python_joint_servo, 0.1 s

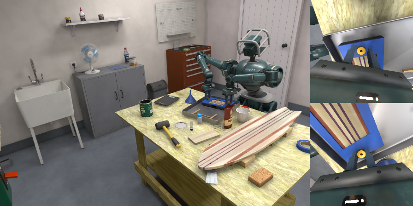R joints 125 34 -127 110 -67 68 -23, 423 -153 61, 0 -1 -100, 100 -9 0, 24. L joints 108 23 -104 111 -77 78 163, 379 41 56, 0 0 -100, 98 -20 0, 37. Torso joints 262. Base. Camera 1762 1051 794, -49 -77 -39, -82 57 -8
right.servo_j([2.178, 0.593, -2.219, 1.918, -1.165, 1.181, -0.399])
right.gripper.move(0.024)
left.servo_j([1.884, 0.399, -1.816, 1.932, -1.340, 1.364, 2.838])
left.gripper.move(0.037)
torso.move(0.262)
base.move(0.000, 0.000, 0.000)

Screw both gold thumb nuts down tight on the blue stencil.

right.servo_j([2.171, 0.593, -2.222, 1.920, -1.173, 1.173, -0.395])
right.gripper.move(0.020)
